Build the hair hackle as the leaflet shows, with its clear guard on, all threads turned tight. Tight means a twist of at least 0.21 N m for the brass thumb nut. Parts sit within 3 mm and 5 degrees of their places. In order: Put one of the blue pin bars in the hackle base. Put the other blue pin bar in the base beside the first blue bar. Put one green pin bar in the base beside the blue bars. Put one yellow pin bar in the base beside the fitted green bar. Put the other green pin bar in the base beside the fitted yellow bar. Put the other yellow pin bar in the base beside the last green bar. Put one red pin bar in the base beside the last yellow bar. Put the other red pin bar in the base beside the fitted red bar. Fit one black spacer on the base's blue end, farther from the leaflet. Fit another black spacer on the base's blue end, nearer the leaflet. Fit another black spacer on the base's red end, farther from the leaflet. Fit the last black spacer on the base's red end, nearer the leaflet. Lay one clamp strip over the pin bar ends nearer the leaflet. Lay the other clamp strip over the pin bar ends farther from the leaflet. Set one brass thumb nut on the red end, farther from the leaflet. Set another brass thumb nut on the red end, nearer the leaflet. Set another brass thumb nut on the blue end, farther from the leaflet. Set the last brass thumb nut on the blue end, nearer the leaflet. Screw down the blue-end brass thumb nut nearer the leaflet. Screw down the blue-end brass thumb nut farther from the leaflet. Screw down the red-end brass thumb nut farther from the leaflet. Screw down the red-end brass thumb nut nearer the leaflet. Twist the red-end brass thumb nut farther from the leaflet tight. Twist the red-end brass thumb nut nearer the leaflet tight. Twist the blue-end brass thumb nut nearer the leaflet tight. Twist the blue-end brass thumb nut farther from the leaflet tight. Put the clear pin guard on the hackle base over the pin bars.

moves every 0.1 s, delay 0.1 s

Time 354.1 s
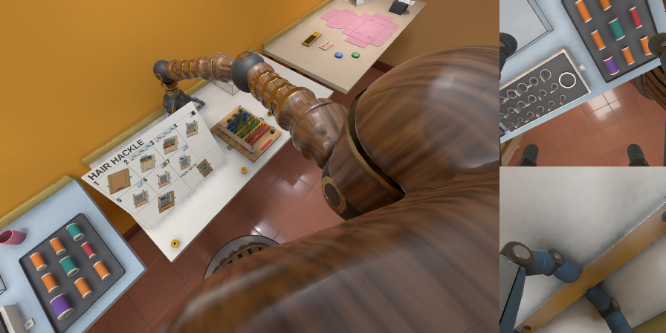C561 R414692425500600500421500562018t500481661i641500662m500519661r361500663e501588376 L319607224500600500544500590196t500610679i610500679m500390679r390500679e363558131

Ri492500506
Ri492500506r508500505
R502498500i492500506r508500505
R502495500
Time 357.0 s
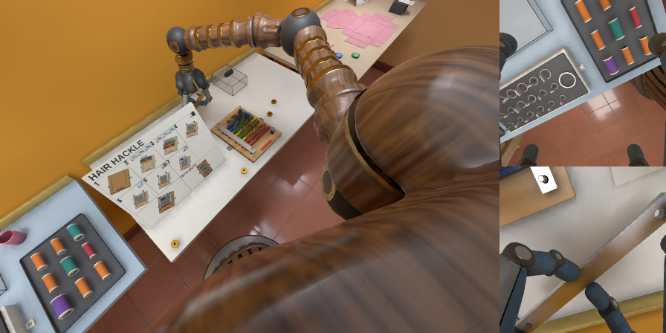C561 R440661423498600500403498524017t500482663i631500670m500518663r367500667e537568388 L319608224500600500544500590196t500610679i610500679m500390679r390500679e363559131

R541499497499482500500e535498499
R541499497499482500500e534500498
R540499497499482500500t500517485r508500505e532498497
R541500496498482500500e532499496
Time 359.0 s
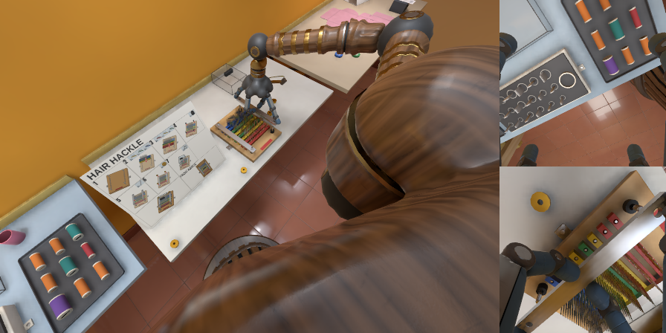C561 R508665418500600494434496425017t500482663i629500671m500518663r368500667e597564375 L319607224500600500544500590196t500610679i610500679m500390679r390500679e362558131

R501499499
hold
hold
hold
R500502499501501500500
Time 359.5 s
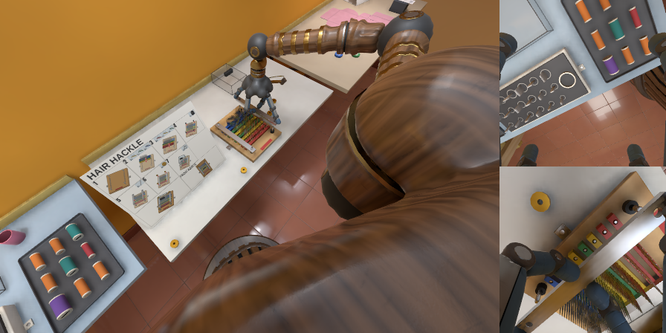C561 R508665418500600494435496424017t500482663i629500671m500518663r368500667e597565375 L319607224500600500544500590196t500610679i610500679m500390679r390500679e362558131

R500506499
R500510499
R500513500
R501511500
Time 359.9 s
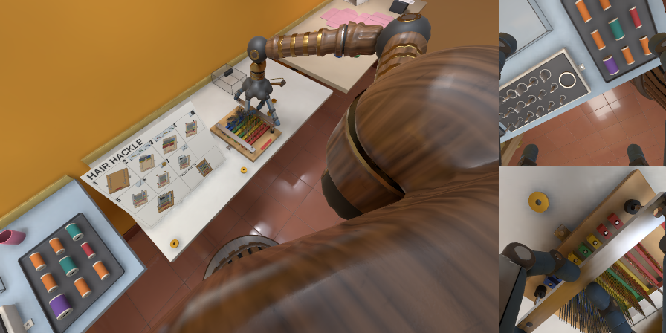C561 R508668417500600495434496425017t500482663i629500671m500518663r368500667e596566375 L319607224500600500544500590196t500610679i610500679m500390679r390500679e362558131

R501508499
hold
hold
hold
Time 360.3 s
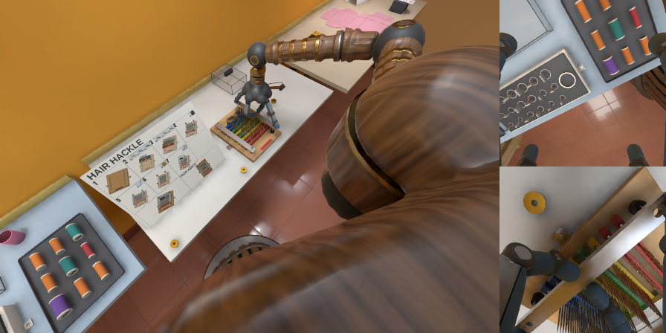C561 R508672417500600495434496425017t500482663i629500671m500518663r368500667e596569375 L319607224500600500544500590196t500610679i610500679m500390679r390500679e362558131

R501502500501500499500e494498503
R501504500e494499503
R501506499m499476480e496501502
R501508499e495507502
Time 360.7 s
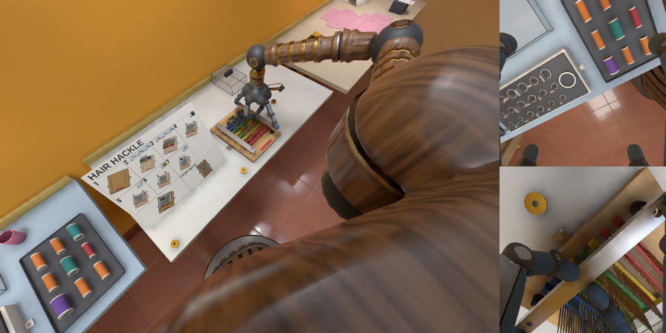C561 R508674418501600496434498425017t500482663i629500671m500518663r368500667e595569375 L319608224500600500544500590196t500610679i610500679m500390679r390500679e362559131

R501509499e495508502
R501511499
R501510500
R501506500
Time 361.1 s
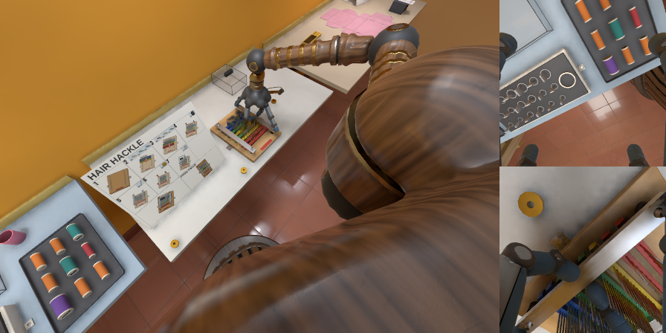C561 R508679417501600496434497425017t500482663i629500671m500518663r368500667e594572376 L319607224500600500544500590196t500610679i610500679m500390679r390500679e362559131

R501503499
hold
hold
hold
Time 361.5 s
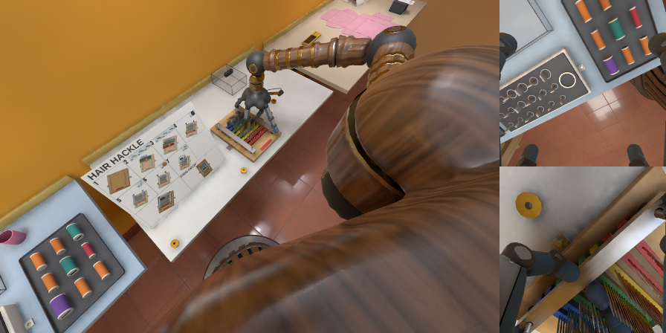C561 R508680418502600495434498424017t500482663i630500671m500519663r368500667e594573376 L319607224500600500544500590196t500610679i610500679m500390679r390500679e362559132

R501502499t500509493m500487491r504500503
Rt500499500m500499500r500500501
Rm500501500r501500500
Rt500498500m500502500r501500500
R501502500t500497500m500503500r500500499
Rt500497500m500504500r501500501
Rt500493500i507500495m500509500r498500499
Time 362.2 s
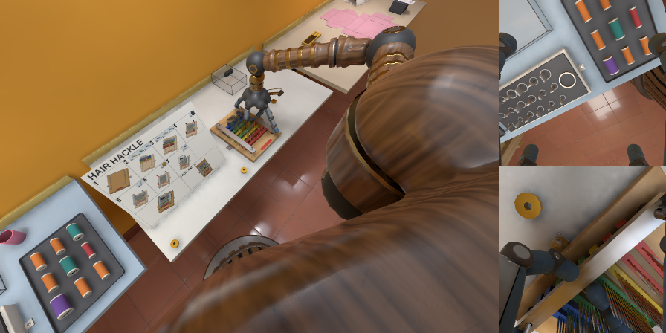C561 R508680418502600495434497425020t500480663i630500671m500520663r366500666e593573376 L318607224500600500544500590196t500610679i610500679m500390679r390500679e362559132

Ri515499489m500509500r497500498
Ri513499490m500508500r490500493
Ri512500490m500505500r492500494
Ri505500495r493500495
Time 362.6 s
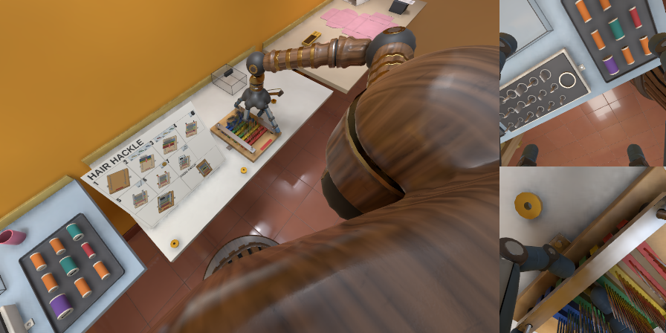C561 R508681418502600495434497425035t500473663i639500664m500528663r362500663e594573376 L318607224500600500544500590196t500610679i610500679m500390679r390500679e362559131

Ri504500496
Ri504500496m500500501r498500498
Ri505500496m500499500
Rm500498500
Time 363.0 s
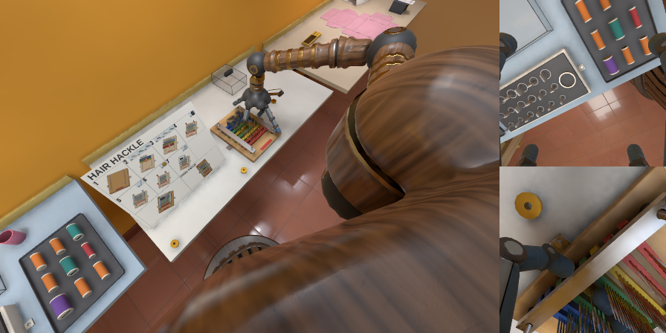C561 R508681418501600496434498425038t500473663i641500662m500530663r355500658e594573376 L319607224500600500544500590196t500610679i610500679m500390679r390500679e362558131

R501497499i505500496m500498500
R501491499i502500498m500497500
R501484500
R501476500m500498500
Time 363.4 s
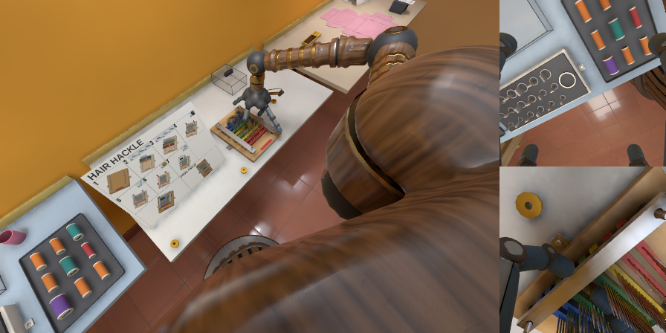C561 R508679417501600496434498425036t500473663i646500658m500528663r355500658e595572375 L319607224500600500544500590196t500610679i610500679m500390679r390500679e362558131

R501472499i502500498e501481501
R500471499e500481501
R500476499
R501484500
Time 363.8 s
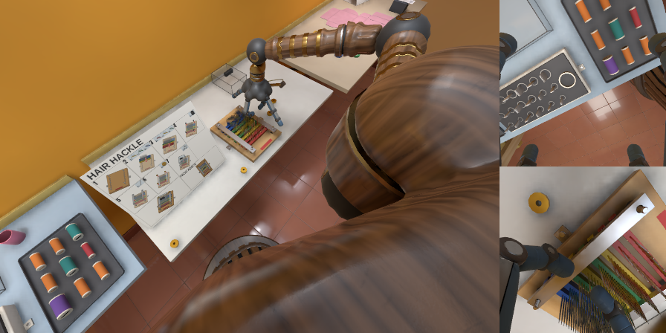C561 R508667417501600496434498425034t500473663i644500660m500527663r354500658e596565375 L319607224500600500544500590196t500610679i610500679m500390679r390500679e362558131

R501492500
hold
hold
hold
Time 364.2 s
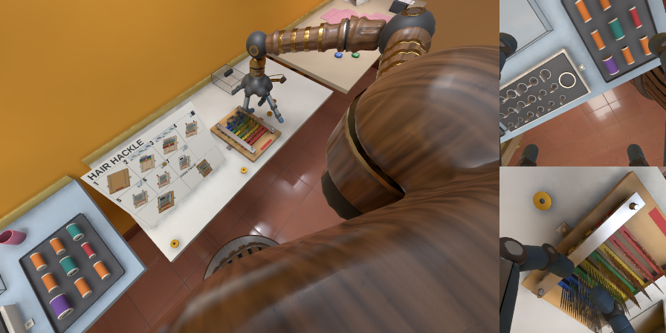C561 R508663417501600496434498425034t500473663i644500660m500527663r354500658e596563375 L319607224500600500544500590196t500610679i610500679m500390679r390500679e362559131

Rt500497503i501500499m500504503r501500501
Rt500479513i493500505m500521513r510500507
Rt500456518i480500513m500544518r522500515
Rt500435514i472500516m500565514r531500518
Rt500442504i481500510m500560504r527500514
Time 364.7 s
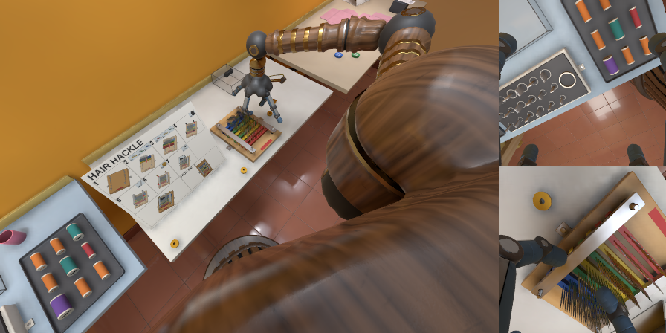C561 R508663417501600496434498425073t500453676i634500668m500545675r364500664e596563375 L319607224500600500544500590196t500610679i610500679m500390679r390500679e362559131

Rt500460497i488500504m500540498r517500508
Ri494500501m500522496
hold
hold
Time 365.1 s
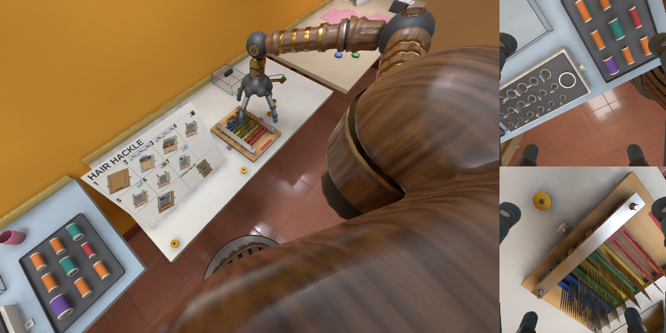C561 R508663417501600496434498425193t500392679i612500678m500605680r389500678e596563375 L319607224500600500544500590196t500610679i610500679m500390679r390500679e362559131

Rt500507501i497500500m500493501r505500501
Rt500526507i483500505m500483505r517500505
Rt500526507i483500505m500483505r517500505
Rt500526505i483500504m500483504r517500504
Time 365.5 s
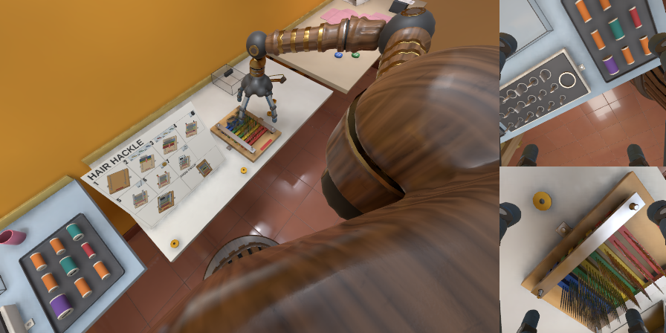C561 R508663417501600496434498425184t500400681i606500680m500603680r395500680e596563375 L319607224500600500544500590196t500610679i610500679m500390679r390500679e362559131

Rt500527503i483500503m500483503r517500503
Rt500527501i483500502m500483502r517500502
Rt500527499i483500501m500483501r517500501
Rt500524497i483500501m500483501r517500501
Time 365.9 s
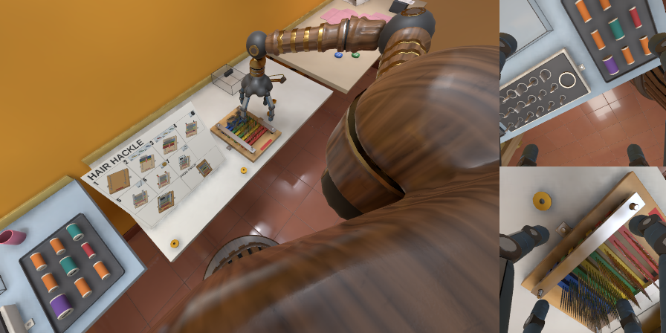C561 R508663417501600496434498425127t500436687i584500685m500582685r417500685e596563375 L319607224500600500544500590196t500610679i610500679m500390679r390500679e362559131

Rt500518496i483500500m500483500r517500500
Rt500514495i483500499m500483499r517500499
Rt500510494i483500498m500483498r517500498
Rt500506496i483500497m500483497r517500497
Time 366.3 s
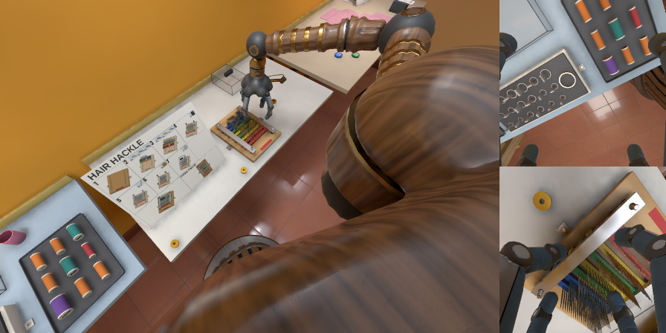C561 R508663417501600496434498425081t500461683i563500685m500561685r437500685e596563375 L319607224500600500544500590196t500610679i610500679m500390679r390500679e362559131

R502498500t500503498i484500497m500483497r516500497
R504495502500499500500i484500496m500484496r516500496
R507492504500498500500i486500497m500486496r514500497
R514493510501495500500i488500497r511500497
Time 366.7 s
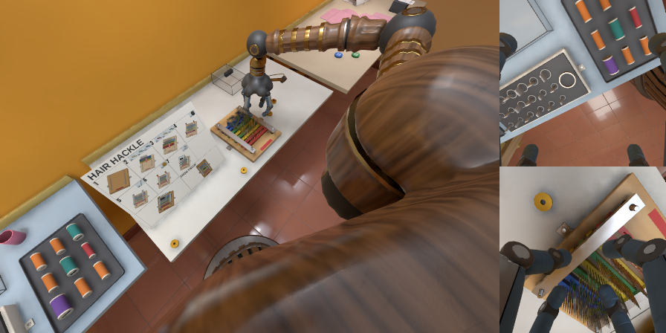C561 R509662418501600496435498424054t500468679i544500682m500541682r457500682e597562375 L319607224500600500544500590196t500610679i610500679m500390679r390500679e362559131

R521495517502492500500e507496496
R527499523502490501500i496500499e511500494
R531506526502489502500e511505494
R530517524502490501500e508512495
